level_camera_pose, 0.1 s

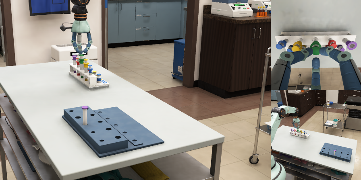R -256 382 1795, 0 100 1, 4 -1 100, 18, tips 0 -16 147, 15 9 147, -15 9 147. Base. Camera 540, 1 31 95, 100 -2 0
R436596699500600501504499600018t500500500i500500500m500500500 B500500500

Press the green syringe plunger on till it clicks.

R436596699500600501504499600008t500505500i495497500m505497500
